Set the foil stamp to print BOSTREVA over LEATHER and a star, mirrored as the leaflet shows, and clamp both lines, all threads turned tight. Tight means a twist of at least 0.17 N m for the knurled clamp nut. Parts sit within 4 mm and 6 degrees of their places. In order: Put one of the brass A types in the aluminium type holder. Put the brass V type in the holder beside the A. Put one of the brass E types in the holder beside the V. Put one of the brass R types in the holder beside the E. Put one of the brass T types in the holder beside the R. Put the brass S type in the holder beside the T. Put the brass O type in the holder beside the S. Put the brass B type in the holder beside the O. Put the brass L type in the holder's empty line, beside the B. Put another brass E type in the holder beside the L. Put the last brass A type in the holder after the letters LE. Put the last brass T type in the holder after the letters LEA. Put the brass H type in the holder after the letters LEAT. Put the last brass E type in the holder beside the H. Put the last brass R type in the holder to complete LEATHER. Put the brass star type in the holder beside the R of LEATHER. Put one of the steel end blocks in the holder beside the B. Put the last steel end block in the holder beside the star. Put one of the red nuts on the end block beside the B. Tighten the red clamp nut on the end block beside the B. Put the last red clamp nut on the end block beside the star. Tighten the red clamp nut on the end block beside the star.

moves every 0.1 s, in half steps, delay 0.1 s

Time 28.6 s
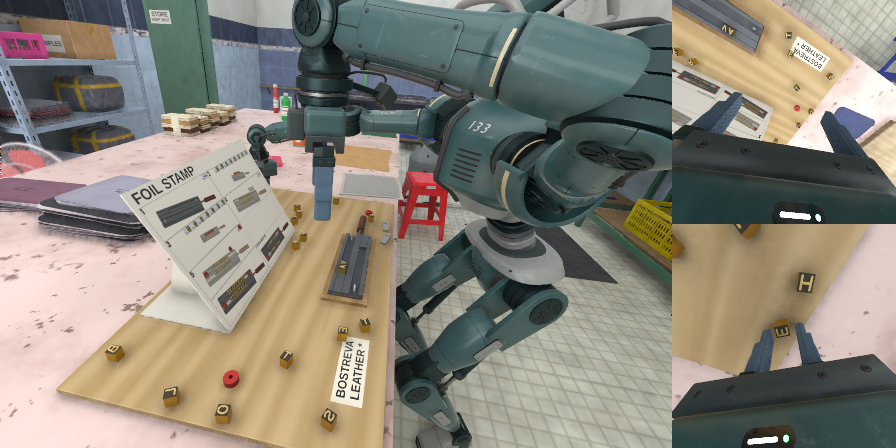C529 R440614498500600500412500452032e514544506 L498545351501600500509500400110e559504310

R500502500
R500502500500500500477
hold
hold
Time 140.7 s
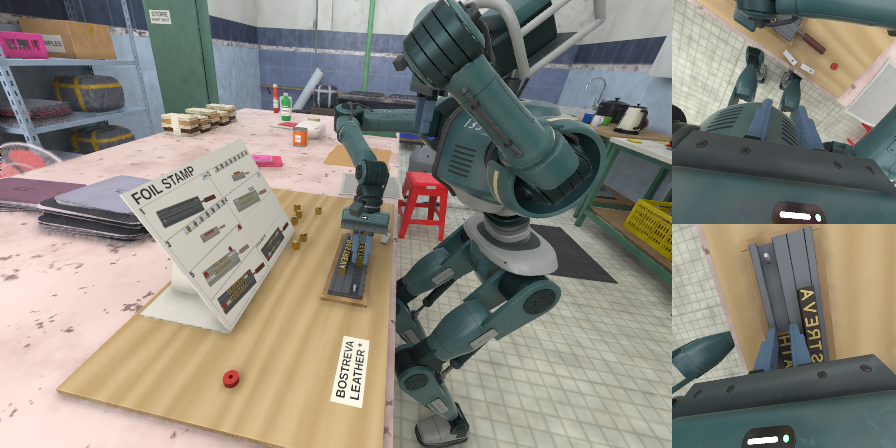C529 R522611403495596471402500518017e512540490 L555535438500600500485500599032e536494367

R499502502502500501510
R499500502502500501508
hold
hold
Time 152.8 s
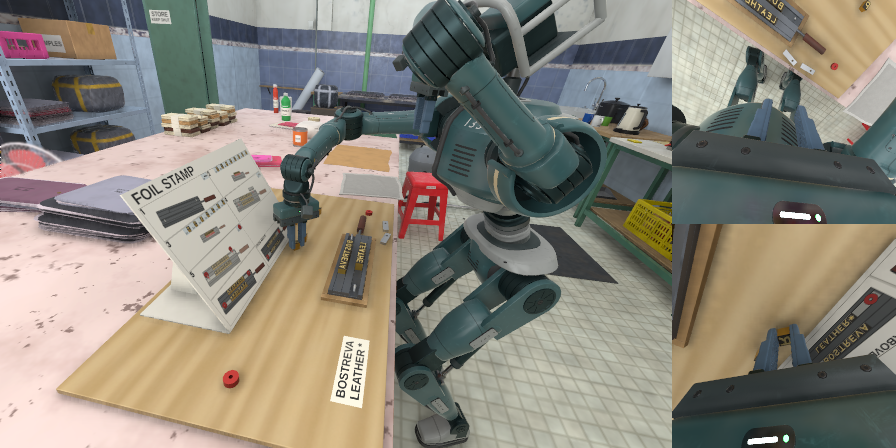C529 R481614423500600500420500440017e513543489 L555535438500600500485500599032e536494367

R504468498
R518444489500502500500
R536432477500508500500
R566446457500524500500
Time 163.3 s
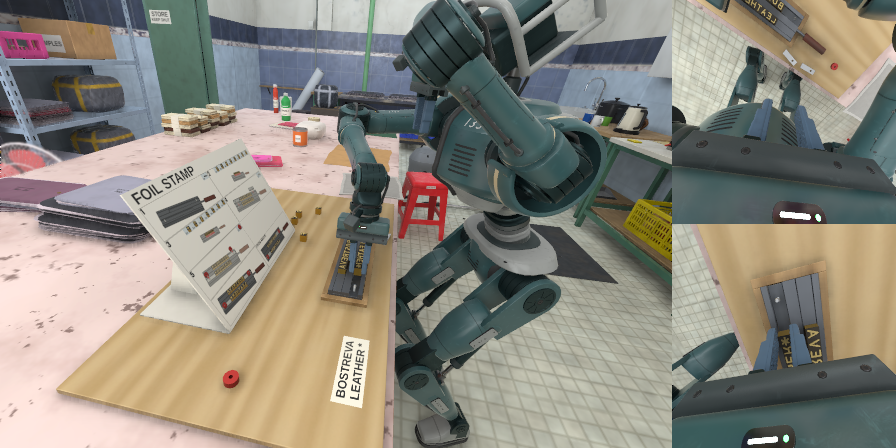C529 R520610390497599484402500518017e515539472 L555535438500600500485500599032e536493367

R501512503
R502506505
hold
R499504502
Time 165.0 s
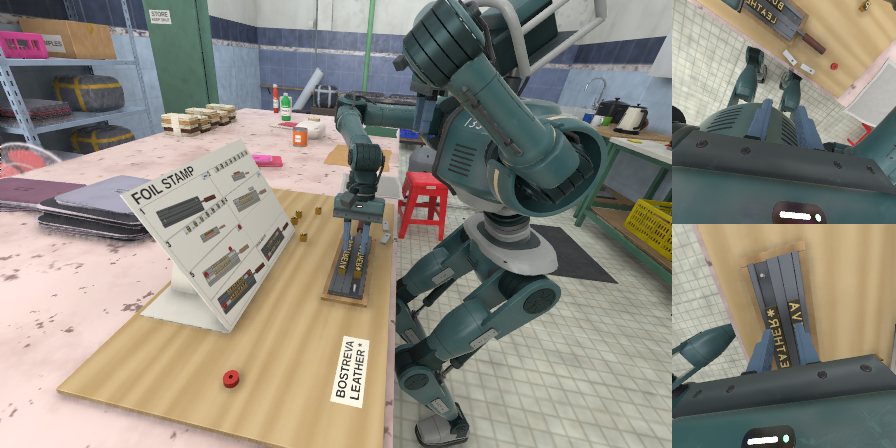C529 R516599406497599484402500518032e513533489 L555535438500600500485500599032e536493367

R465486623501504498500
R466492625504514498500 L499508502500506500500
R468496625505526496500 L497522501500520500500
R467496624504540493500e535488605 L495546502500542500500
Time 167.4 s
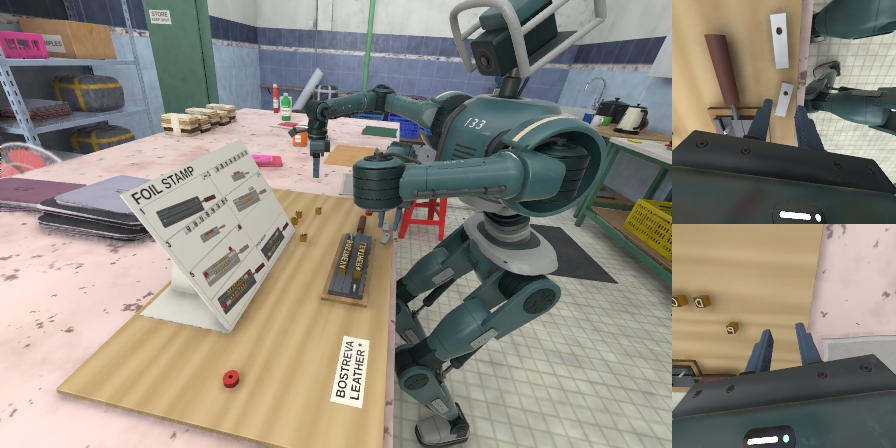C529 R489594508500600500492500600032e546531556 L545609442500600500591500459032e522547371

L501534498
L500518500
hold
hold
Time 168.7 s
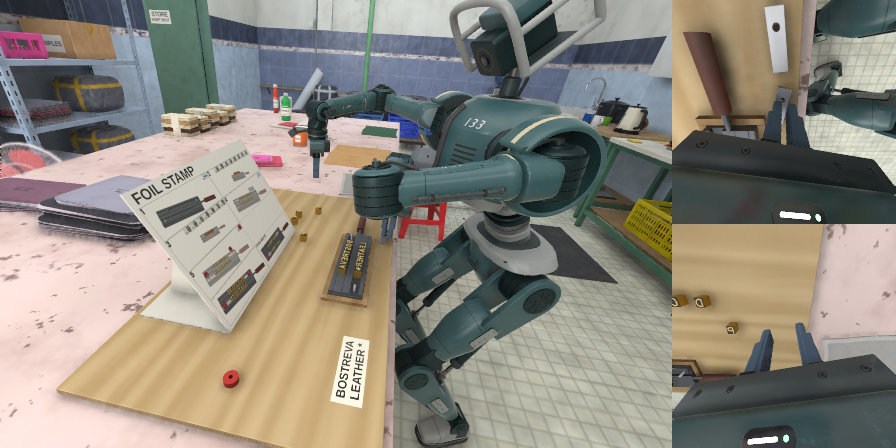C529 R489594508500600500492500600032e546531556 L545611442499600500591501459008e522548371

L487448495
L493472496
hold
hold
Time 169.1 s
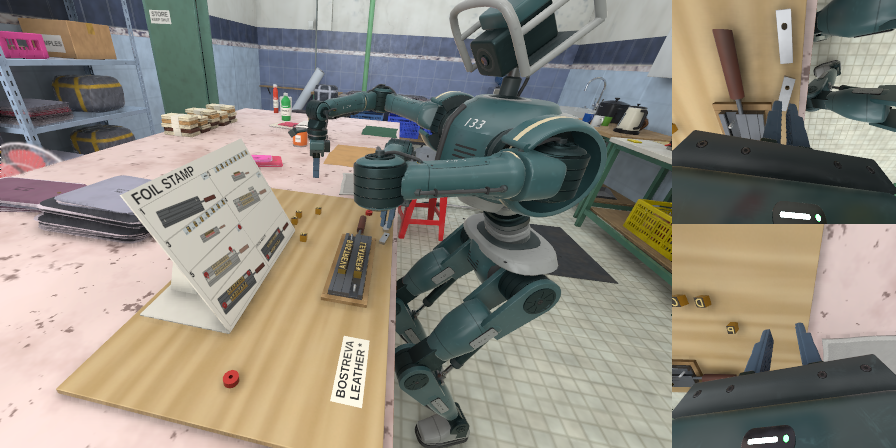C529 R489594508500600500492500600032e546531556 L543604441500600500591501459008e521544369

L501494503500500500524
L504490505
L506488506500502500500
L506490506
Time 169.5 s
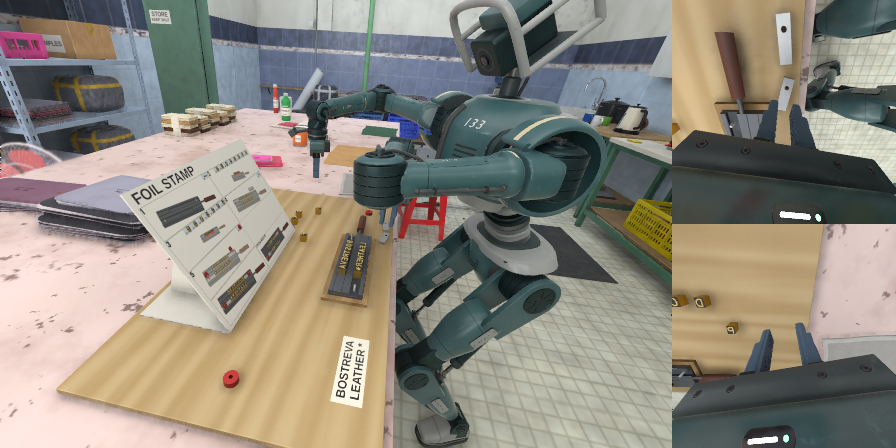C529 R489594508500600500492500600032e546531556 L544602442499600500591501459027e521543370

L502494504
hold
hold
L500522500
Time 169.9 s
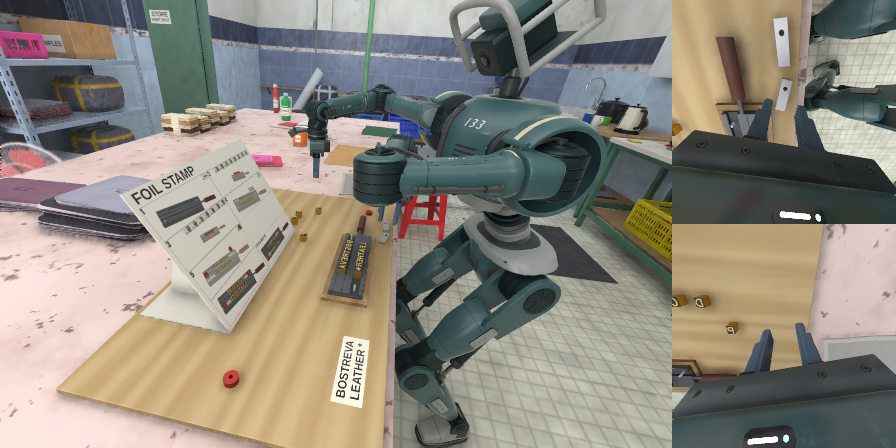C529 R489594508500600500492500600032e546531556 L544602442499600500591501459032e521543371

L500546500499500497500
L501556498
L500550500
L500534500
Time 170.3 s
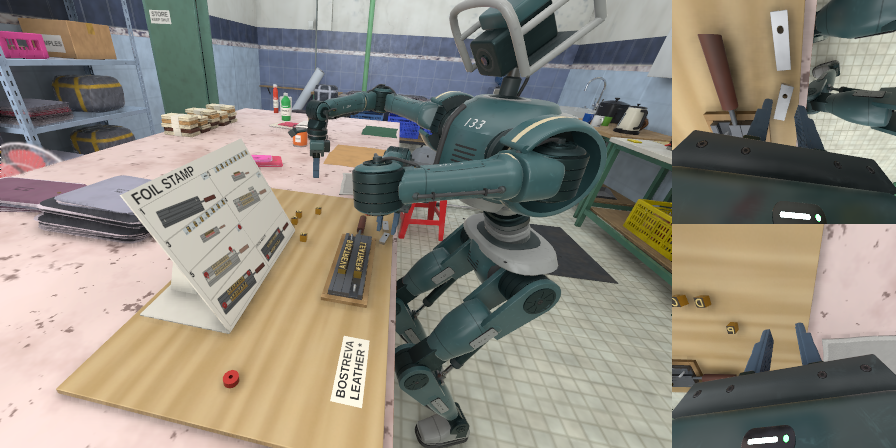C529 R489594508500600500492500600032e546531556 L544612442501600500591499459032e522549371

L500518500
hold
hold
L500500500500500500477
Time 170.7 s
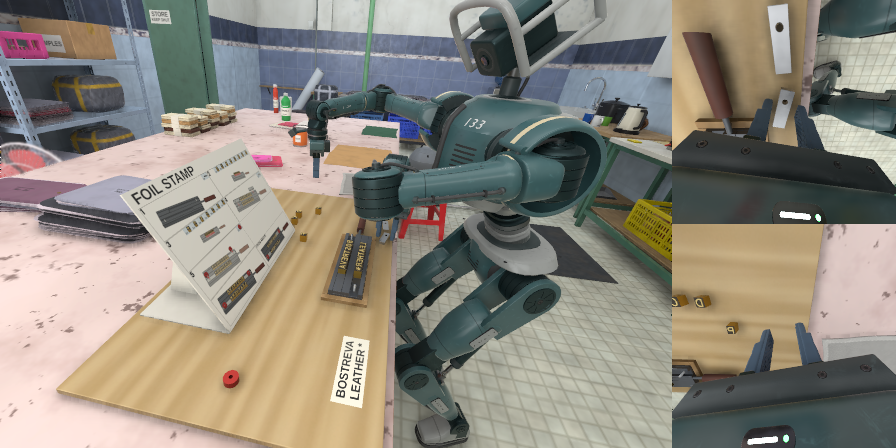C529 R489594508500600500492500600032e546531556 L544615442501600500591499459032e522550371

hold
hold
hold
hold
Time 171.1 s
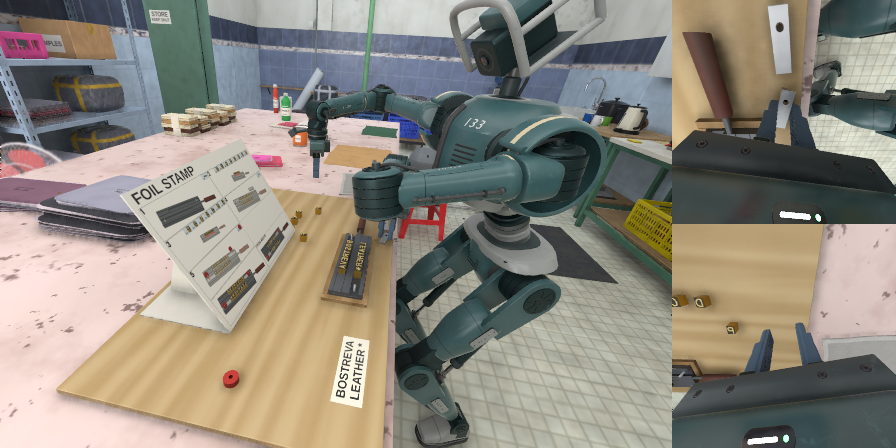C529 R489594508500600500492500600032e546531556 L544615442501600500591499459017e522550371

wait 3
L500486500
L498470499
L491448495
L475432491500498500500
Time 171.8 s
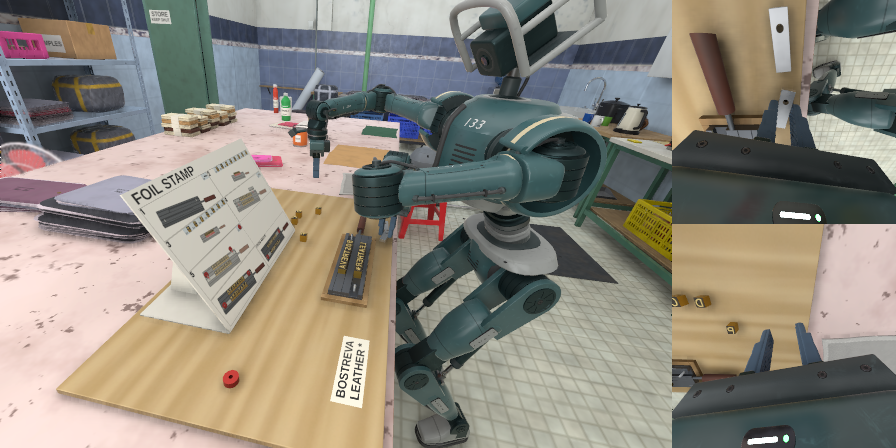C529 R489594508500600500492500600032e546531556 L544610442501600500591499459017e522546370

L442448476499490502500
L410476465499482502500
L403496461500476500500
L414504465500472500500
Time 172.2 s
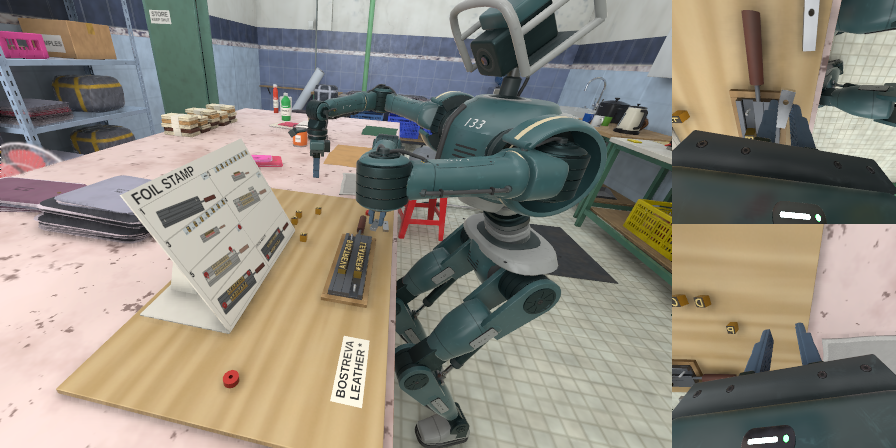C529 R489594508500600500492500600032e546531556 L527601435501600500595499470017e523542360

L440506475499478502500
L465504485501486503500
L483502493
hold
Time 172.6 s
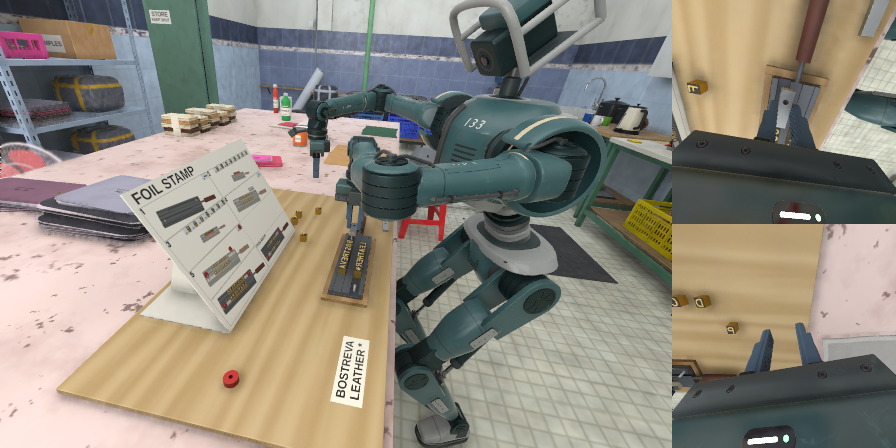C529 R489594508500600500492500600032e546531556 L518602431500600500598500481017e524542356

hold
hold
L503508502498500499500
L504518505499500497500
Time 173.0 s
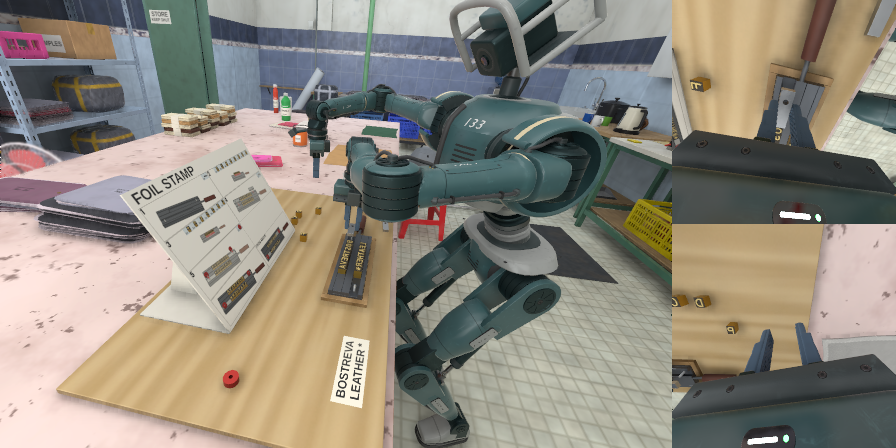C529 R489594508500600500492500600032e546531556 L518603431500600500598500481017e524542357

L502520504
L502514501
L502512501
L500514500
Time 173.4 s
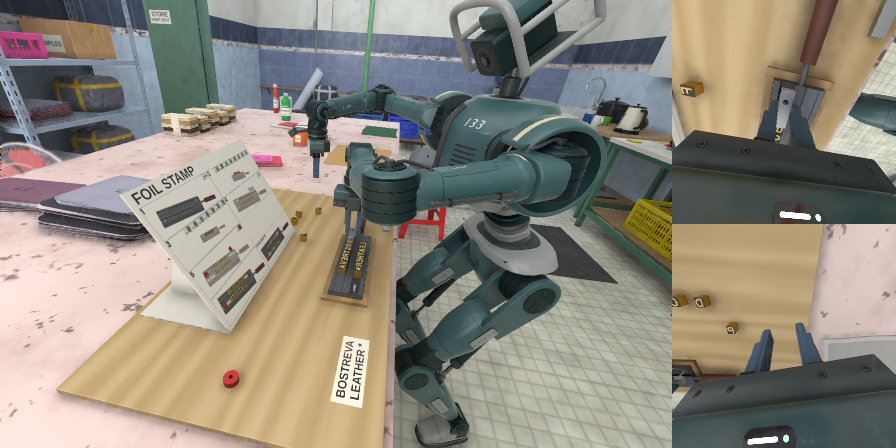C529 R489594508500600500492500600032e546531556 L519607432501600500598499481017e524545357

L500516500
L500520500
L500524500
L500526500498500499500
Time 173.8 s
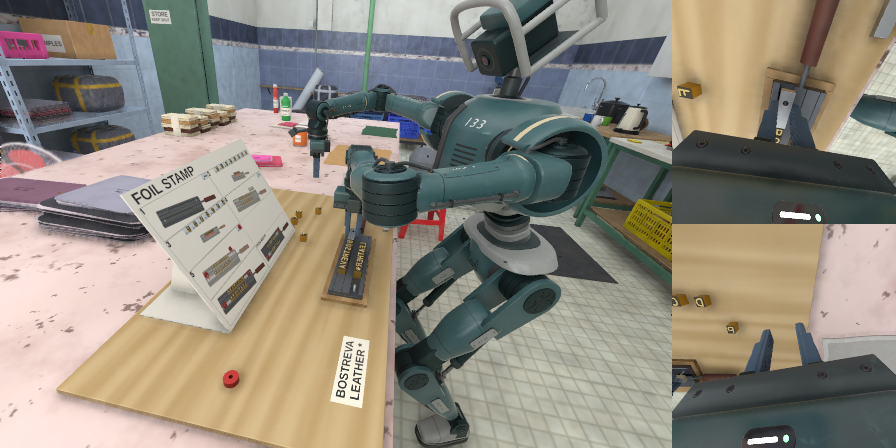C529 R489594508500600500492500600032e546531556 L519608432500600500598500481018e524545357

L501526498
L501520498
hold
hold
L501510498
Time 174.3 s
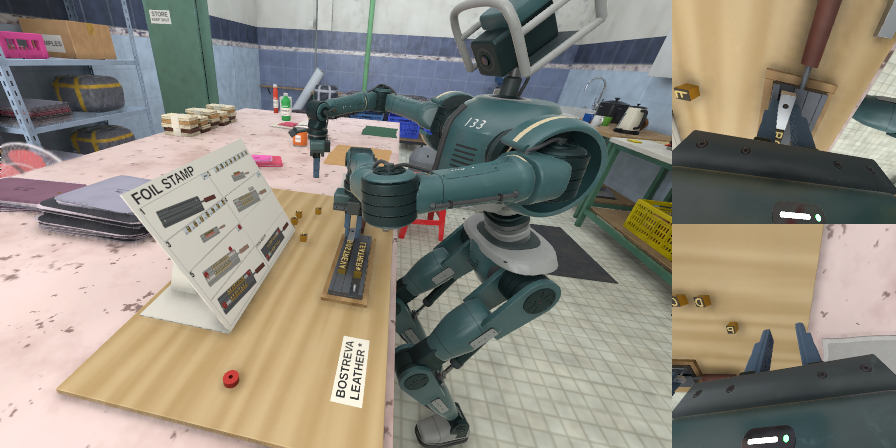C529 R489594508500600500492500600032e546531556 L519609432500600500598500481017e524546357

L501504498
L501492498
L501482498
L500480500
L500486500
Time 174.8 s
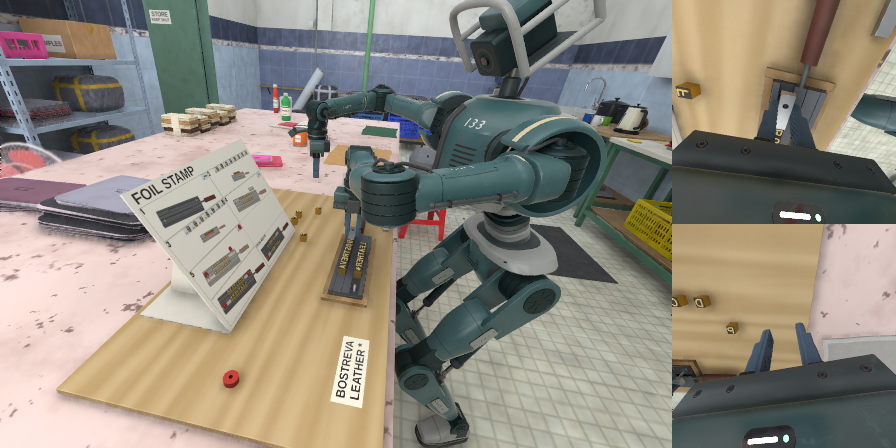C529 R489594508500600500492500600032e546531556 L519606432501600500598499481017e524544357

hold
hold
hold
L486496504
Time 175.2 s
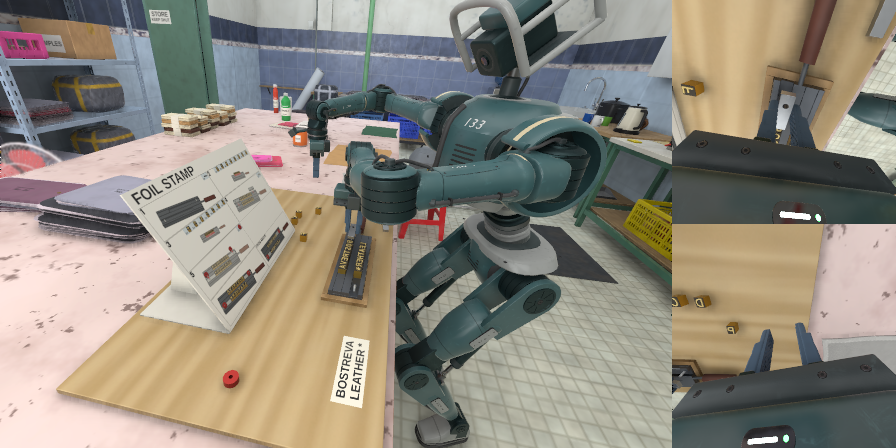C529 R489594508500600500492500600032e546531556 L519605432501600500598499481017e524544357

L471494507501500503500
L456496509
L447502509
L447512509
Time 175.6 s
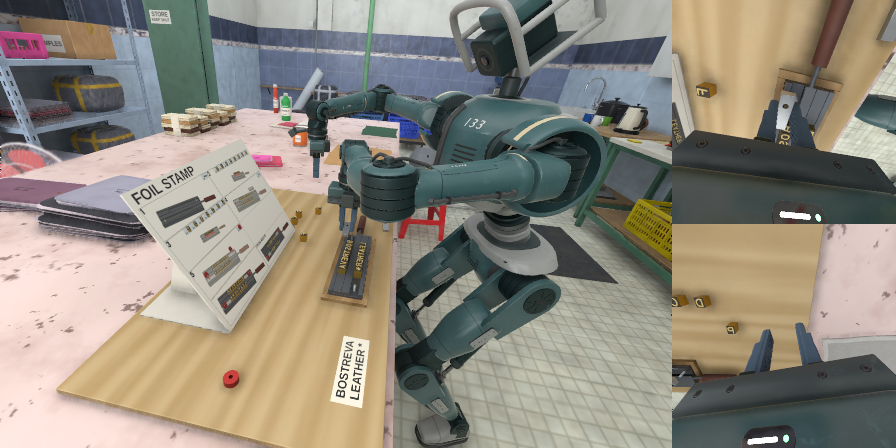C529 R489594508500600500492500600032e546531556 L510605434500600500598500481017e523544360

L453522510
L467530506
L480534503
L492532502
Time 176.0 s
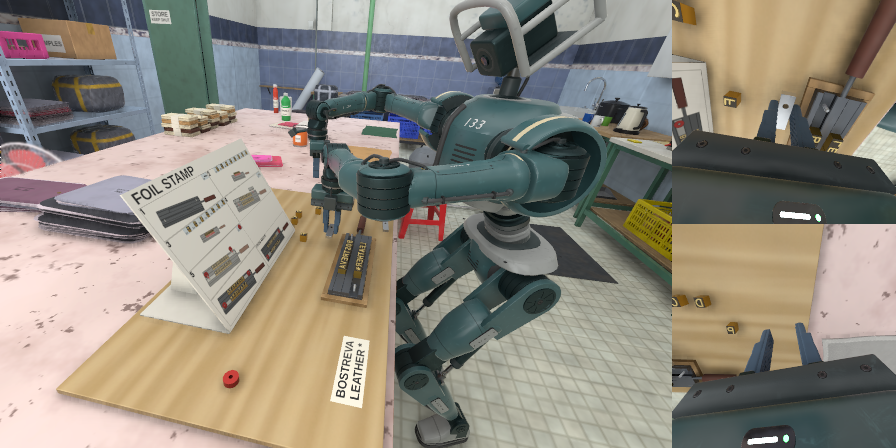C529 R489594508500600500492500600032e546531556 L502611435500600500598500481017e523547363

L499526502
L500518500
L500512500
L500506500
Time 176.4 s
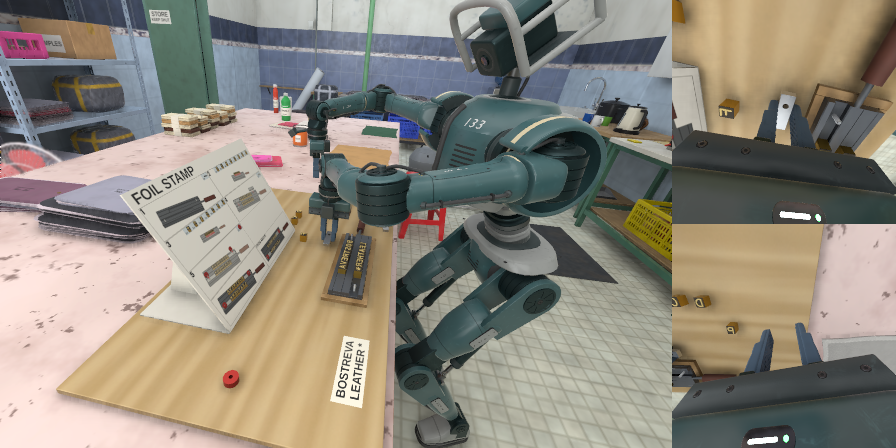C529 R489594508500600500492500600032e546531556 L502615435500600500598500481017e523549364

L501504498500500500510
L501504498500500500508
L500502500
hold
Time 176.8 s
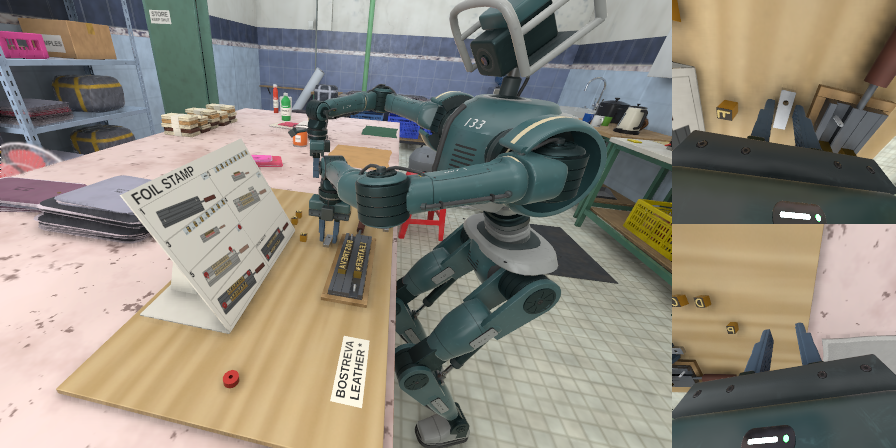C529 R489594508500600500492500600032e546531556 L502616435500600500598500481025e523549364

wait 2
L500496500
L500494500500502500484
L500494500
hold
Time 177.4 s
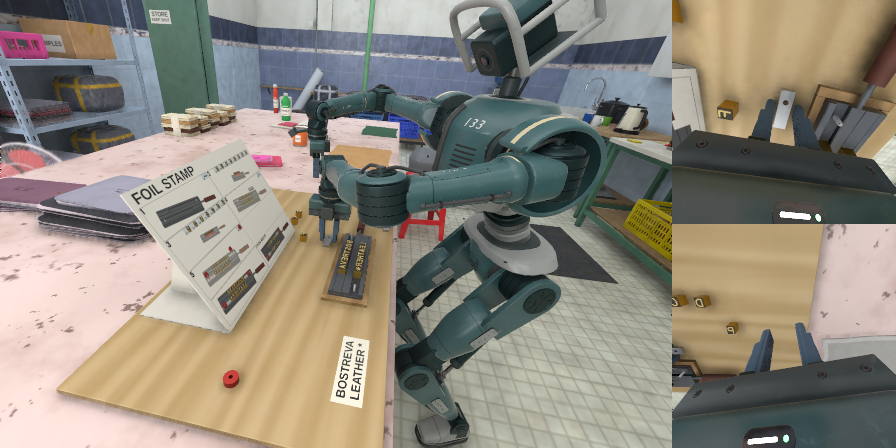C529 R489594508500600500492500600032e546531556 L502615435500600500598500480025e523549364

hold
hold
hold
hold
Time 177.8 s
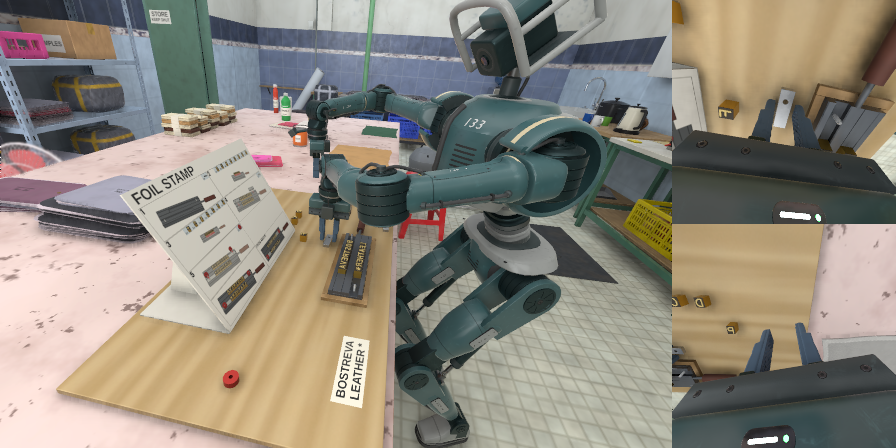C529 R489594508500600500492500600032e546531556 L502615435500600500598500480018e523549364

hold
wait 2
L499490497
L500476496500498500500
L506460497
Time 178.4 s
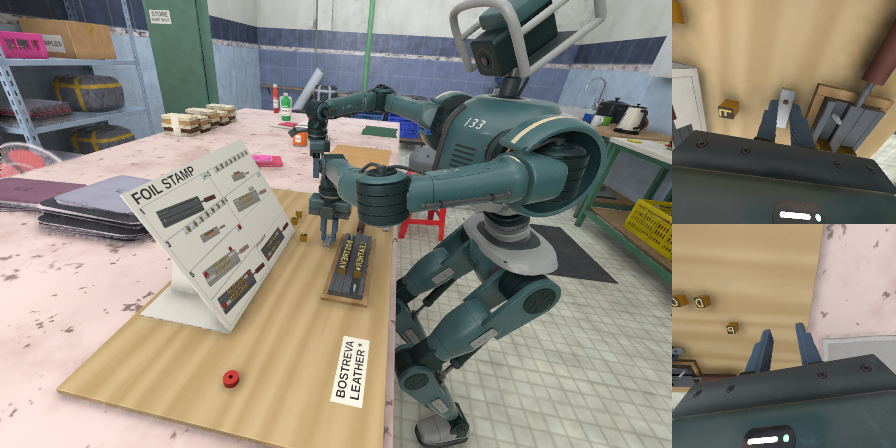C529 R489594508500600500492500600032e546531556 L502613435500600500598500481017e523547363

L515450497
L531454494
L546466492
L554482489501500498500
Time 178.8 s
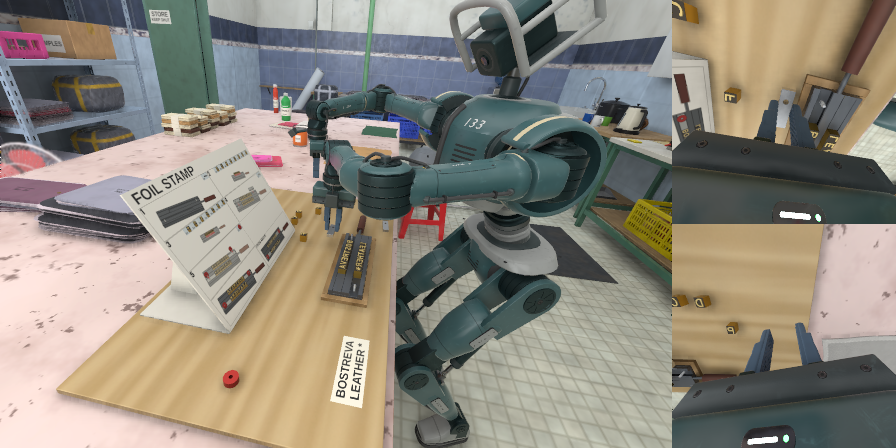C529 R489594508500600500492500600032e546531556 L509603433499600500598501481017e523543360

L554494489
L542502491
L531502494
L515502497
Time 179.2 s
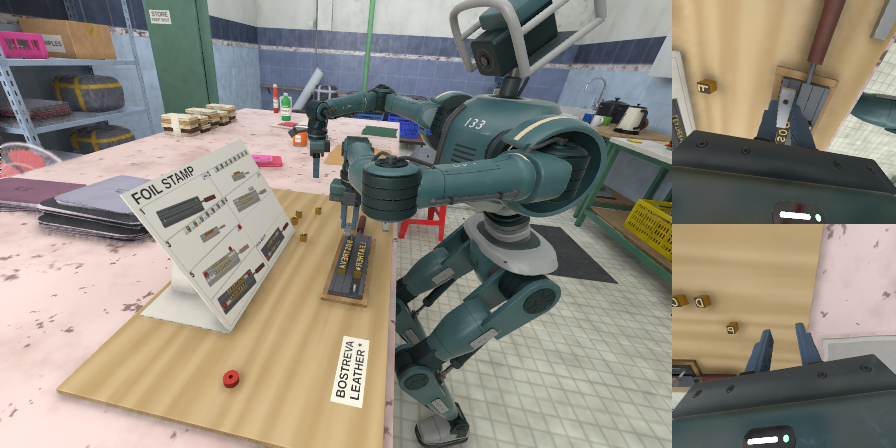C529 R489594508500600500492500600032e546531556 L517602432500600501598500481017e524543357

hold
L500500500
hold
L500500500
L500508500
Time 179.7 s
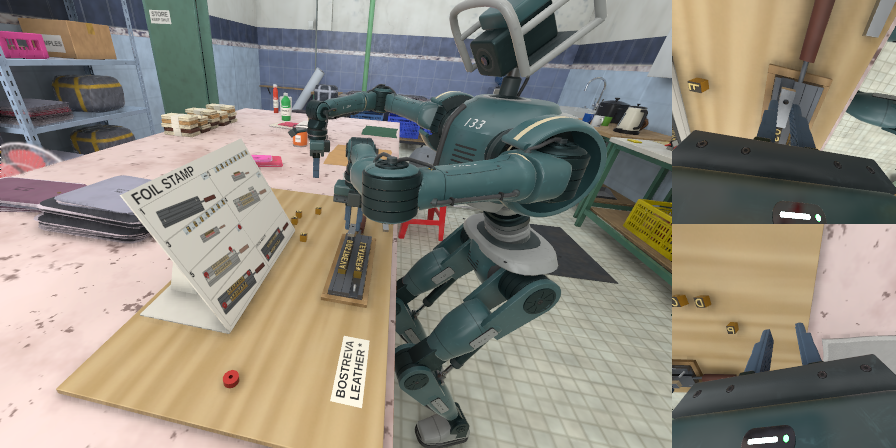C529 R489594508500600500492500600032e546531556 L519603432500600500598500481017e524543356

L500516500
L500516500499498502500
L500510500
L502510501500500500500
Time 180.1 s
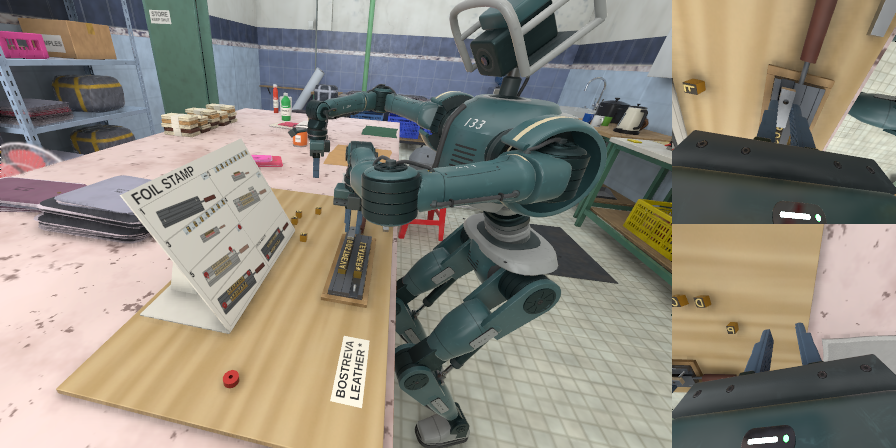C529 R489594508500600500492500600032e546531556 L519605431500600500598500482017e524544357

L500514500
L500516500
L500514500
L500512500
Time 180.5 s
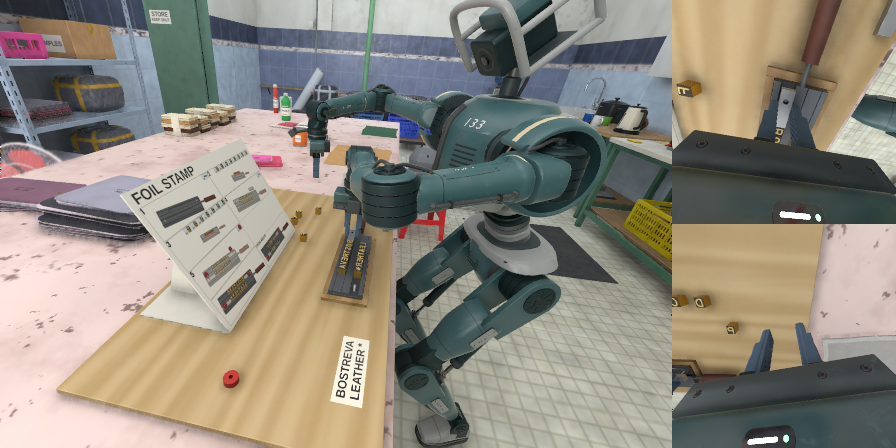C529 R489594508500600500492500600032e546531556 L519609432500600500598500482017e524546357

L500512500
hold
hold
hold
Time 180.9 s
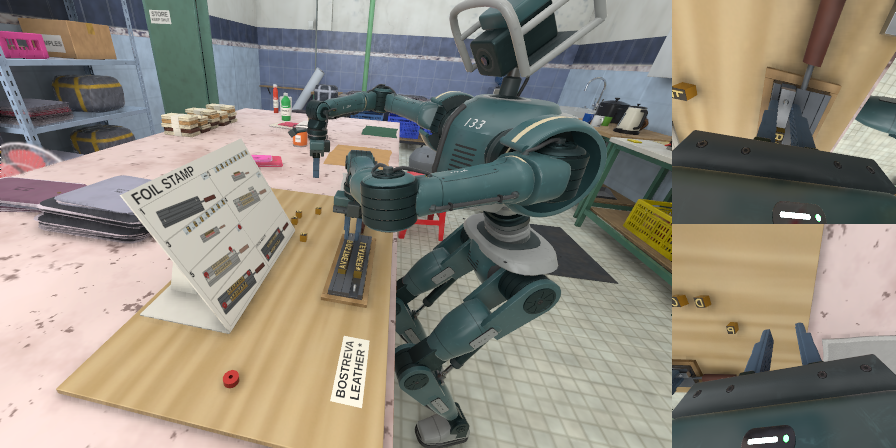C529 R489594508500600500492500600032e546531556 L519610432500600500598500482017e524547357

L500500500500500500510
L500500500500500500507
hold
hold
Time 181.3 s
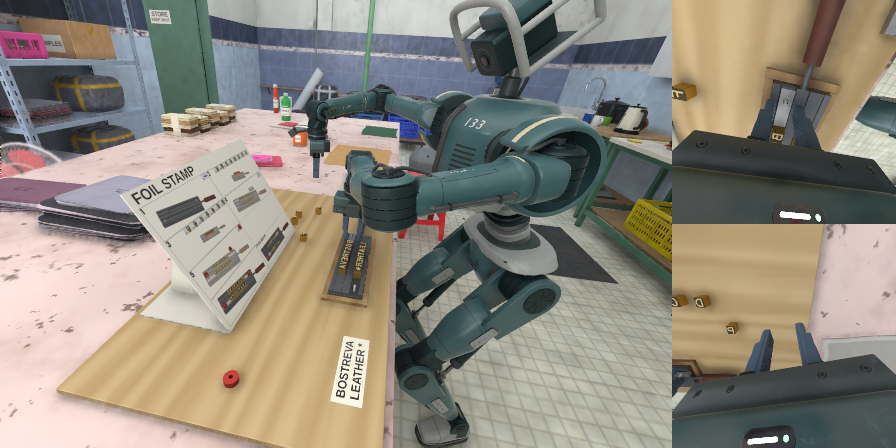C529 R489594508500600500492500600032e546531556 L519610432500600500598500482027e524547357

L500490500
L500474500
L513458514
L538448538
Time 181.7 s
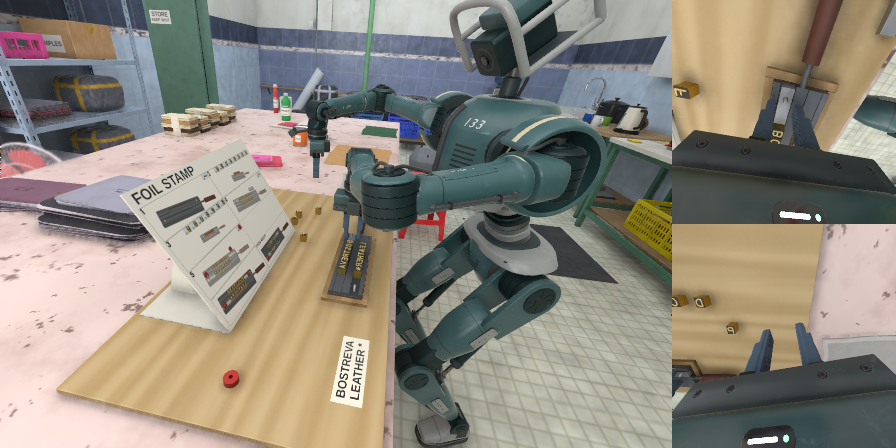C529 R489594508500600500492500600032e546531556 L520605433500600500598500482024e524544358

L565458567500498500507e484474565
L584482587500494500500
L590500592501494498500
L588508589501492498500
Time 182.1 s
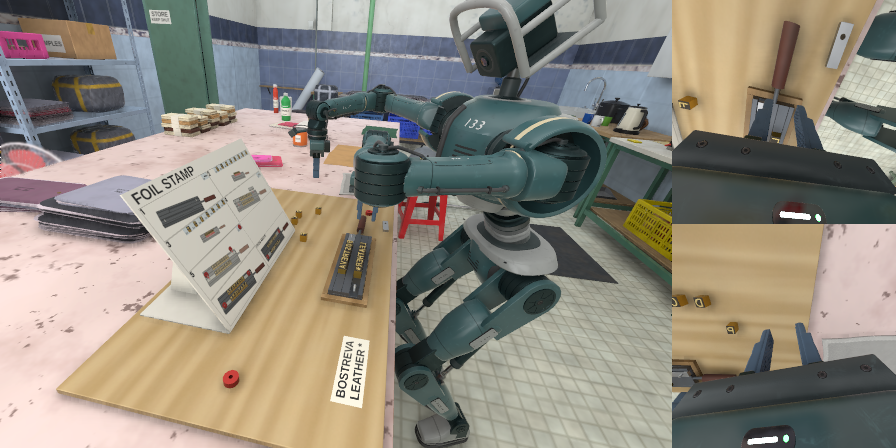C529 R489594508500600500492500600032e546531556 L534600447499600500599500484031e521542376

L571508573501492498500
L550506549501494498500
L526504526
hold
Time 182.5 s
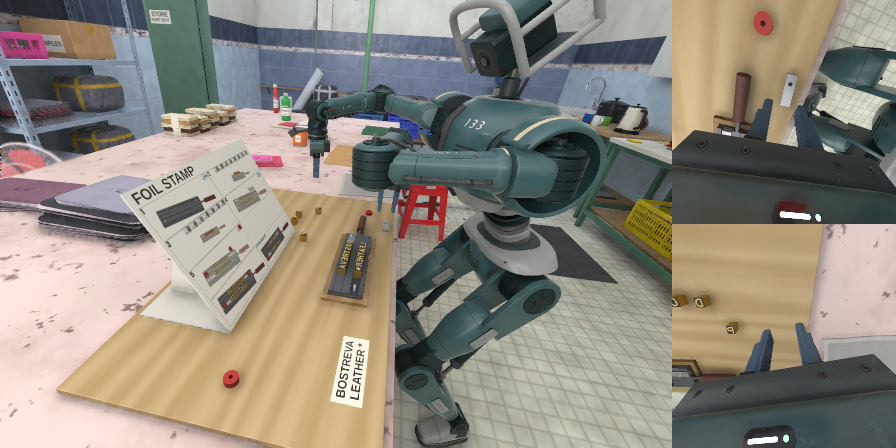C529 R489594508500600500492500600032e546531556 L548601461500600500599500489031e522543391

L502500501
hold
hold
L498524499
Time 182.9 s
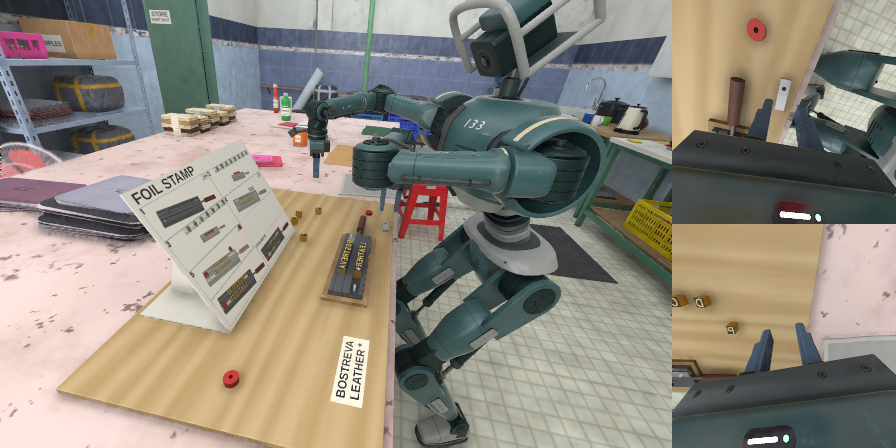C529 R489594508500600500492500600032e546531556 L548601461500600500599500489031e522543391

L498546499499500502500
L498554499
L500552500
L500536500
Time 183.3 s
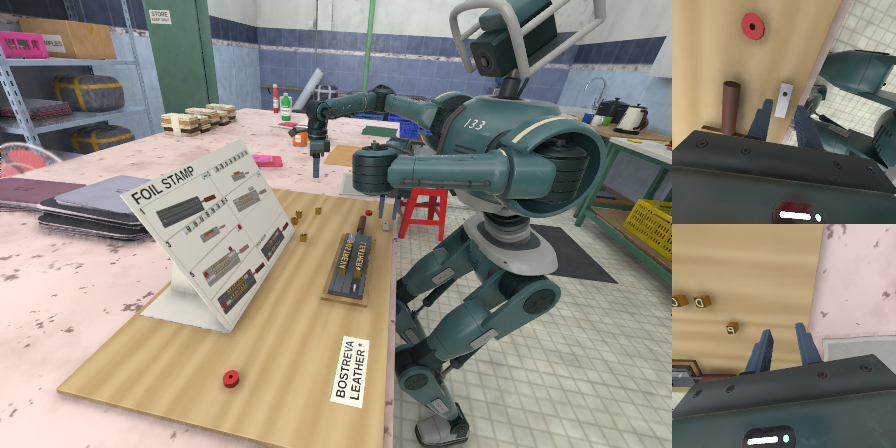C529 R489594508500600500492500600032e546531556 L548612461500600500599500489031e522548391

L500518500
hold
hold
L500500500500500500478
